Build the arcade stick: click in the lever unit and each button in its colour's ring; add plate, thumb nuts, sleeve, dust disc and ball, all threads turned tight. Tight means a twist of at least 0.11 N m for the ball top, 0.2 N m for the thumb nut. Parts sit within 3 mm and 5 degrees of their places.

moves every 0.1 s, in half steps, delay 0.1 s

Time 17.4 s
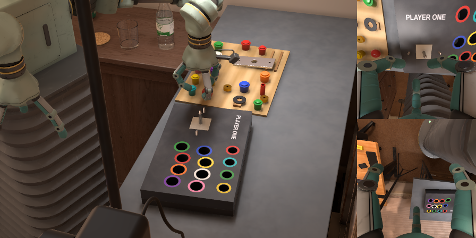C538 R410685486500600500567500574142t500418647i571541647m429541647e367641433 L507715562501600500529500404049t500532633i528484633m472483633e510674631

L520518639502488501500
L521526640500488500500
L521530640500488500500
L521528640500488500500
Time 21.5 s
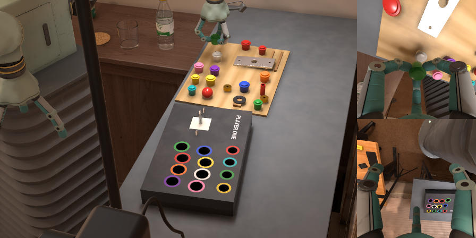C538 R410685486500600500567500574142t500418647i571541647m429541647e367641433 L521734657500600500557500418024t500522632i517491631m483491631e465639681

L466464360e542522482
L464470359
L464472359
L464476356
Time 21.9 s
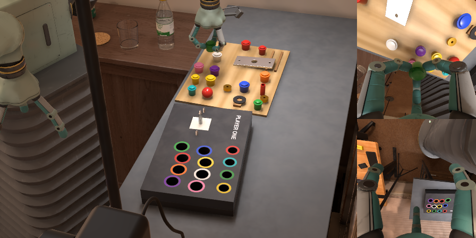C538 R410685486500600500567500574142t500418647i571541647m429541647e367641433 L515727633500600500558500418024t500522632i516491632m483491631e469641679

L464478356
L464482356
L464482356
L464484356
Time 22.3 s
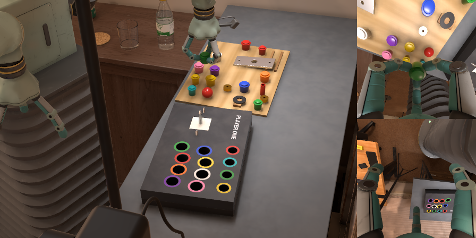C538 R410685486500600500567500574142t500418647i571541647m429541647e367641433 L510724610500600500558500418024t500522632i516491632m483491631e482650673

L464486356
L464488356e598606366
L464488356
L464490356
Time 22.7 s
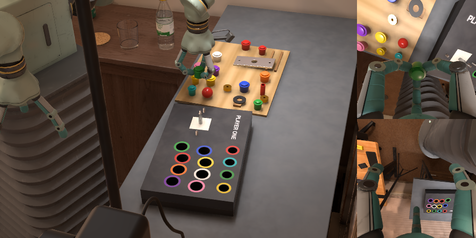C538 R410685486500600500567500574142t500418647i571541647m429541647e367641433 L505722587500600500558500418024t500522632i516491632m483491631e497668657

L464492356
L464498356
L463504358e543528332
L463510358e533516336
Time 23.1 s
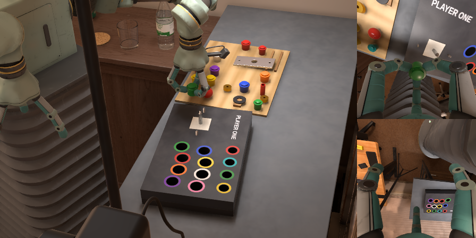C538 R410685486500600500567500574142t500418647i571541647m429541647e367641433 L500721564500600500558500418024t500522632i516491632m483491631e509678632

L464520359e522506346
L465536368
L470552381
L477558415
